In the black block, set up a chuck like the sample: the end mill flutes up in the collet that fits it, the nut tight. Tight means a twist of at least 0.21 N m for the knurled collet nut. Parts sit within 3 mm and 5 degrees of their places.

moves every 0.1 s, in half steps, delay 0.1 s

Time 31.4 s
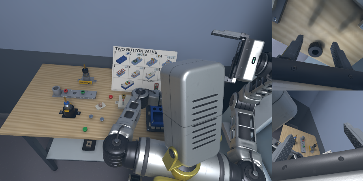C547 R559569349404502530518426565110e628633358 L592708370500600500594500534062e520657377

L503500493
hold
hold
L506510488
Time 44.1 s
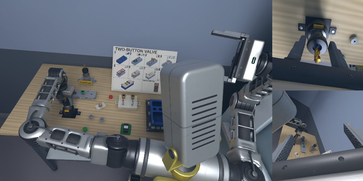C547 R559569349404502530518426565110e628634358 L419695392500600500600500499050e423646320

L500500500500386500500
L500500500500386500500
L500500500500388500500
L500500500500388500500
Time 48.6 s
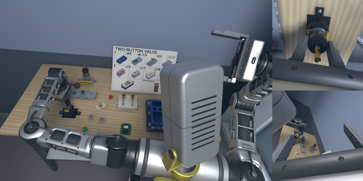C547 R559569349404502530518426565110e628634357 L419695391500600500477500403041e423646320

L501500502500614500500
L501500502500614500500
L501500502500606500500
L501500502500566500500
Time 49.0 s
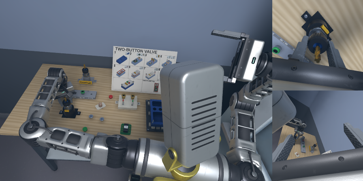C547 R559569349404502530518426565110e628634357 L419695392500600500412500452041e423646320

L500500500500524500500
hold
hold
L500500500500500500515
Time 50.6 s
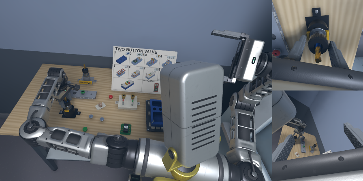C547 R559569349404502530518426565110e628634357 L419695392500600500479500402050e423646320

L500500500500386500500
L500500500502386499500
L500500500502388499500
L500500500500388500500
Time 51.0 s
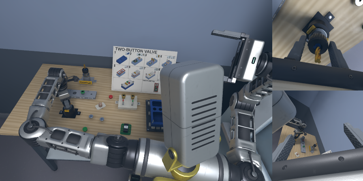C547 R559569349404502530518426565110e628634357 L419695392500600500558500419050e423646320

L500500500500388500500
L500500500500386500500
L500498500500386500500
L500500500500388500500
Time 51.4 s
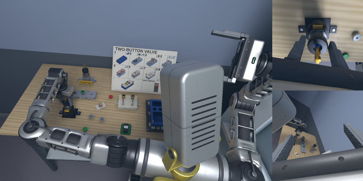C547 R559569349404502530518426565110e628634357 L419695392500600500599500488050e423645320

L500500500500388500500
L500500500500386500500
L500500500500386500500
L500500500500388500500
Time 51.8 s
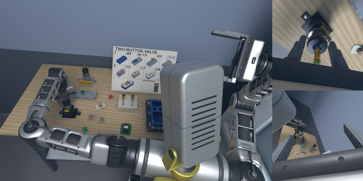C547 R559569349404502530518426565110e628634357 L419695392500600500576500565050e423645320

L500500500500388500500
L500500500500386500500
L500500500500386500500
L500500500500388500500e498506501
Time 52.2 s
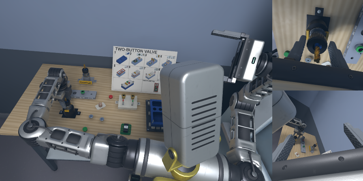C547 R559569349404502530518426565110e628634357 L419695392500600500503500600050e423645320

L500500500500388500500
L500500500500388500500
L500500500500386500500
L500500500500394500500
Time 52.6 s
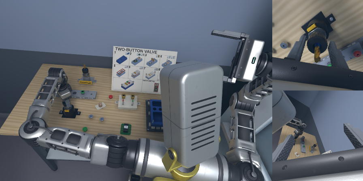C547 R559569349404502530518426565110e628634357 L419695392500600500428500570050e423646320

L500500500500434500500
L500500500500476500500
hold
L500500500500500500460
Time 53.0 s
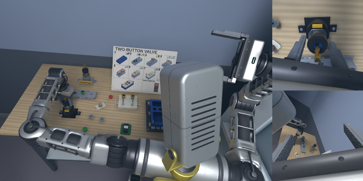C547 R559569349404502530518426565110e628634357 L419695392500600500403500526050e423646320

L500500500500500500460
L500500500500500500460
L500500500500500500490
L500500500500508500490
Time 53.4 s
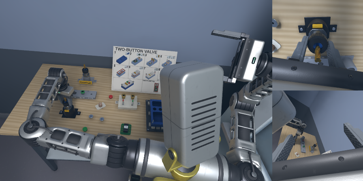C547 R559569349404502530518426565110e628634357 L419695392500600500403500526041e423646320

L500500500500546500490
L500500500500588500500
L500500500500610500500
L500500500500612500500
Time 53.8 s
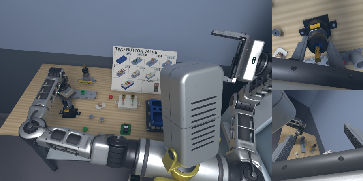C547 R559569349404502530518426565110e628634357 L419695392500600500417500555041e423645320

L498500501500612500500
L498500501500614500500
L498500501500614500500
L498500501500612500500
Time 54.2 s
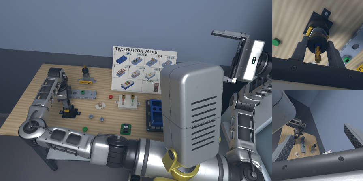C547 R559569349404502530518426565110e628634357 L420695391500600500485500599041e423645319

L498500501500612500500
L498500501500614500500
L500500503501614502500
L500500503501612502500
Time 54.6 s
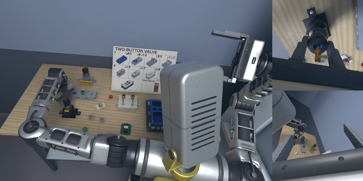C547 R559569349404502530518426565110e628634357 L419695391501600500563500578041e423645319

L500500503500612500500
L500500503500614500500
L500500503501614502500
Re501500502 L500500503503614500500e500506500
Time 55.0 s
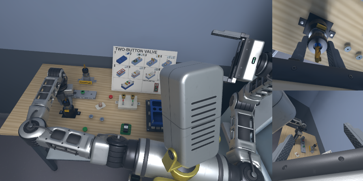C547 R559569349404502530518426565110e628634357 L419695391500600500600500506041e423645320

L500500503500614500500
L501500504500612500500
L502500503500612500500
L501500502503614500500
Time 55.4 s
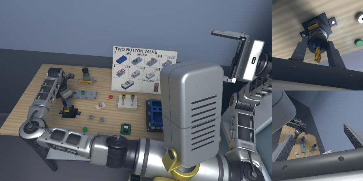C547 R559569349404502529518426565110e628634357 L419695391500600499572499431041e423646320

L501500502502614499500
L502500503500614500500
L502500503500614500500
L501500502502614499500
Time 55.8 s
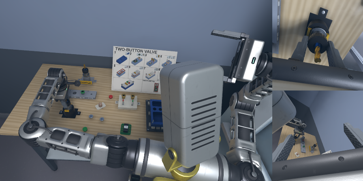C547 R559569349404502530518426565110e628634357 L419695391500600500497500400041e423646320

L501500502502612499500
L501500502500612500500
L501500502500614500500
L501500502502606499500
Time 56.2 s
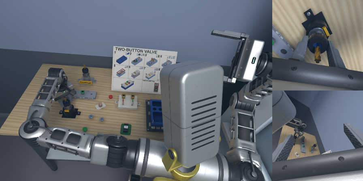C547 R559569349404502530518426565110e628634357 L419695391500600500424500434041e423646320

L501500502502568499500
hold
L500500500500504500500
hold
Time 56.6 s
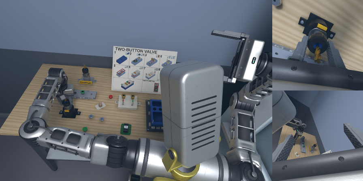C547 R559569349404502530518426565110e628634357 L419695392500600500402500480041e423646320

hold
L500500500500500500515
L500500500500500500509
hold
hold
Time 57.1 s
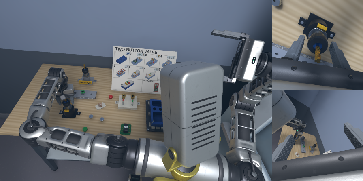C547 R559569349404502530518426565110e628634357 L419695392500600500402500480056e423646320

hold
hold
hold
hold
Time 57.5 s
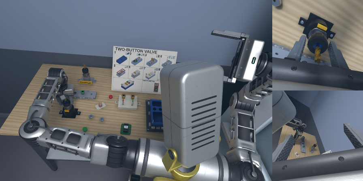C547 R559569349404502530518426565110e628634357 L419695392500600500402500480050e423646320

L500500500500492500500
L500500500502454499500
L500500500502412499500
L500500500500392500500
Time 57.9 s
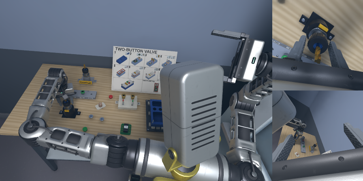C547 R559569349404502530518426565110e628634357 L419695392500600500409501458050e423645320

L500500500500388500500
L500500500500386500500
L500500500500386500500
L500500500500388500500
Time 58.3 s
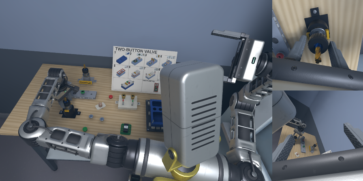C547 R559569349404502530518426565110e628634357 L419695392500600500469500405050e423645320

L500500500500388500500
L500500500500386500500
L500500500500386500500
L500500500500388500500
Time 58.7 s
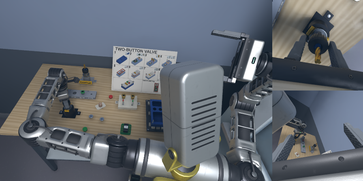C547 R559569349404502530518426565110e628634357 L419695392500600500550500413050e423645320

L500500500500388500500e499506498
L500500500500386500500
L500500500500386500500
L500500500501388502500
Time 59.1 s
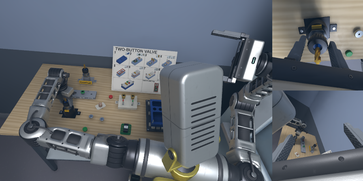C547 R559569349404502530518426565110e628634357 L419695392500600500598500478050e423646320

L500500500501388502500
L500500500500386500500
L500500500502386499500
L500500500500388500500
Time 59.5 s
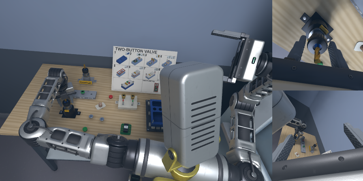C547 R559569349404502530518426565110e628634357 L419695392500600500582500558050e423646320

L500498500500388500500
L500500500500388500500
L500500500500386500500
L500500500500386500500
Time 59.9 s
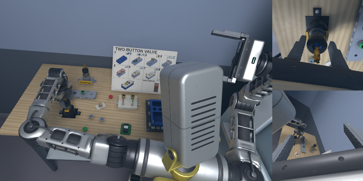C547 R559569349404502530518426565110e628634357 L419695392500600500513500599050e423645320

L500500500500388500500
L500500500500388500500
L500500500500386500500
L500500500500386500500
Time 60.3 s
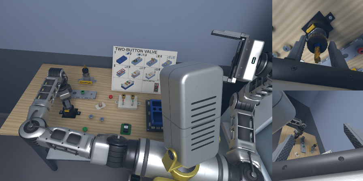C547 R559569349404502530518426565110e628634357 L419695392500600500436500576050e423645320

L500500500500394500500
L500500500500434500500
L500500500500476500500
hold
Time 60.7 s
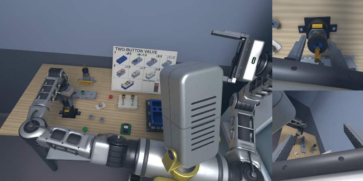C547 R559569349404502530518426565110e628634357 L419695392500600500403500526050e423645320

L500500500500500500460
L500500500500500500460
L500500500500500500460
L500500500500500500490
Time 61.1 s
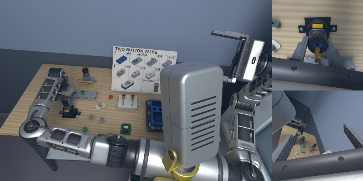C547 R559569349404502530518426565110e628634357 L419695392500600500403500525041e423645320

L500500500500508500490
L500500500500546500490
L500500500500588500500
L500500500500610500500
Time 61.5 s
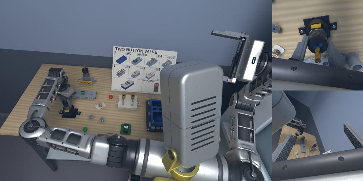C547 R559569349404502530518426565110e628634357 L419695392500600500411500546041e423645320

L500500500500614500500e497504500
L498500501500612500500
L498500501500612500500
L498500501500614500500
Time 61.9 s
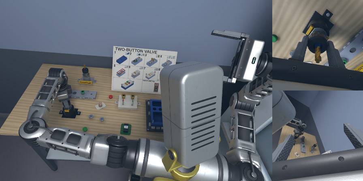C547 R559569349404502530518426565110e628634357 L420695391500600500474500597041e423646320

L498500501500614500500
L498500501500612500500
L498500501500612500500
L500500503501614502500
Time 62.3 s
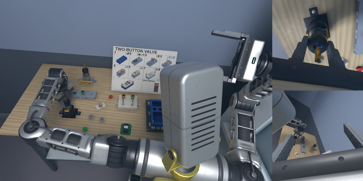C547 R559569349404502530518426565110e628634357 L420695391500600500554500584041e423645320

L500500503501614502500
L498500504500612500500
L498500504502612499500
L500500503502614499500
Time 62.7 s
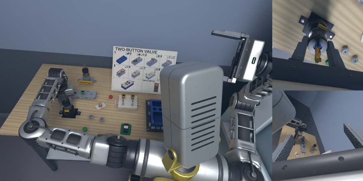C547 R559569349404502530518426565110e628634357 L419695391500600499599500517041e423645320

L500500503503614500500
L501500504501614502500
L501500504500614500500
L501500504500614500500
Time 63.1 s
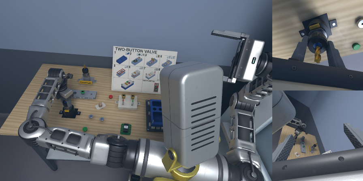C547 R559569348404502530518426565110e628634357 L419695391500600500579500438041e423645319

L502500503502612499500
Re501500502 L502500503502612499500e499506498
L502500503502614499500
L502500503500614500500
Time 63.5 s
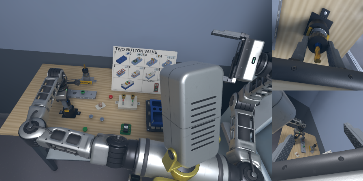C547 R559569349404502529518426565110e628634357 L419695391500600500508500400041e423646320

L501500502500614500500
L503500500500614500500
L503500500500612500500
L503500500500612500500
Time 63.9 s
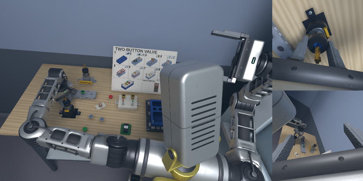C547 R559569349404502530518426565110e628634357 L419695392500600500432500427041e423646320

L503500500500606500500
L500500500500568500500
L500500500500526500500
hold
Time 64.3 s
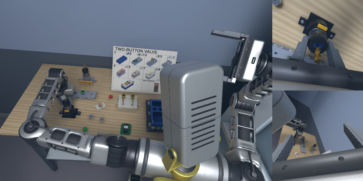C547 R559569349404502530518426565110e628634357 L419695392500600500402500479041e423646320

hold
L500500500500500500514
L500500500500500500509
hold
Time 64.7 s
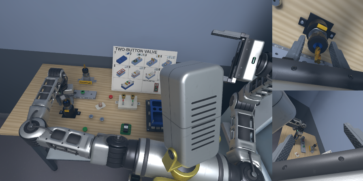C547 R559569349404502530518426565110e628634357 L419695392500600500402500480055e423646320

hold
L500500500500492500500
L500500500500456500500
L500500500500418500500
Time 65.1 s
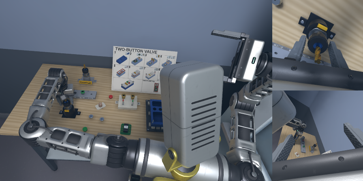C547 R559569349404502530518426565110e628634357 L419695392500600500403500474050e423646320

L500500500500400500500
L500500500500396500500
L500500500500394500500
L500500500500394500500
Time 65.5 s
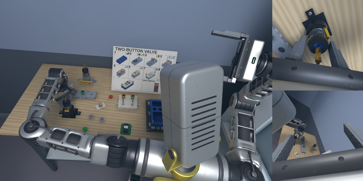C547 R559569349404502530518426565110e628634357 L419695392500600500445500416050e423646320

L500500500501394502500
L500500500501394502500
L500500500500394500500
L500500500502394499500
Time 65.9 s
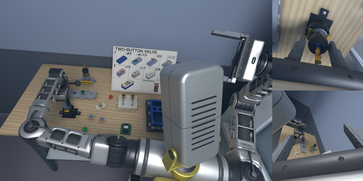C547 R559569349404502530518426565110e628634357 L419695392500600500520500402050e423645320

L500500500502396499500
L500498500500396500500
L500500500500394500500
L500500500500394500500
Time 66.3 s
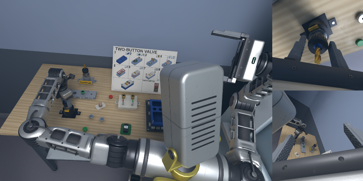C547 R559569349404502530518426565110e628634357 L419695392500600500583500444050e423645320

L500500500500394500500
L500500500500394500500e498506501
L500500500500394500500
L500500500500402500500
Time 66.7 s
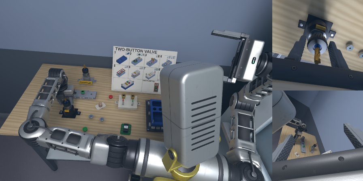C547 R559569349404502530518426565110e628634357 L419695392500600500598500519050e423645320

L500500500500438500500
hold
hold
L500500500500500500460
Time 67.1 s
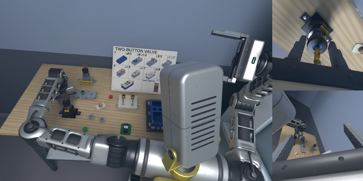C547 R559569349404502530518426565110e628634357 L419695392500600500585500553050e423646320

L500500500500500500460
L500500500500500500460
hold
L500500500500508500500
L500500500500542500500
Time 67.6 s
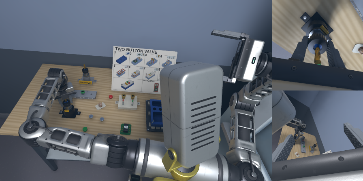C547 R559569349404502530518426565110e628634357 L419695392500600500585500553041e423646320

L500500500500580500500
L500500500500600500500
L500500500498602501500
L500500500498602501500
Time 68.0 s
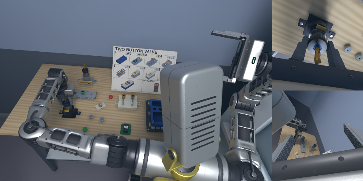C547 R559569349404502530518426565110e628634357 L419695392500600501600500507041e423645319

L500500500500604500500
L500500500500604500500
L500500500501602502500
L498500501501602502500
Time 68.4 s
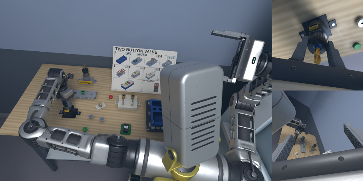C547 R559569349404502530518426565110e628634357 L420695392501600500577500437041e423645320

L498500501500602500500
L498500501500592500500
L498500501501582502500
L498500501501576502500
